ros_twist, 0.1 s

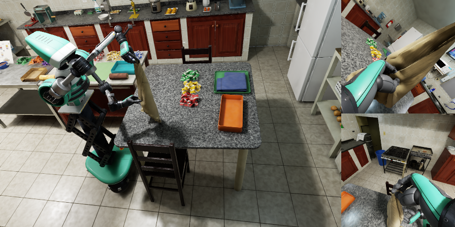R 560 14 1402, 53 0 -85, 0 -100 0, 0, tips 15 50 121, 29 53 125, 5 55 126, -13 49 121, -28 51 109. L 528 -29 1084, 97 -25 -2, -25 -97 0, 0, tips 10 -52 119, 20 -56 125, 2 -62 127, -13 -52 122, -28 -52 110. Base. Camera 1069 -1245 2109, -19 71 -68, 98 14 -13

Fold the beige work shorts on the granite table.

right_twist: {linear: {x: 0.079, y: -0.006, z: -0.068}, angular: {x: -0.01, y: -0.08, z: 0.04}}
right_gripper: {position: 0.000}
right_thumb: {thumb_x: 0.000, thumb_y: 0.000, thumb_z: 0.000}
right_index: {index_x: 0.000, index_y: 0.000, index_z: 0.000}
right_middle: {middle_x: 0.000, middle_y: 0.000, middle_z: 0.000}
right_ring: {ring_x: 0.000, ring_y: 0.000, ring_z: 0.000}
right_little: {little_x: 0.000, little_y: 0.000, little_z: 0.000}
left_twist: {linear: {x: -0.067, y: 0.007, z: 0.023}, angular: {x: 0.10, y: 0.30, z: -0.04}}
left_gripper: {position: 0.000}
left_thumb: {thumb_x: 0.000, thumb_y: 0.000, thumb_z: 0.000}
left_index: {index_x: 0.000, index_y: 0.000, index_z: 0.000}
left_middle: {middle_x: 0.000, middle_y: 0.000, middle_z: 0.000}
left_ring: {ring_x: 0.000, ring_y: 0.000, ring_z: 0.000}
left_little: {little_x: 0.000, little_y: 0.000, little_z: 0.000}
cmd_vel: {linear: {x: 0.000, y: 0.000}, angular: {z: 0.00}}
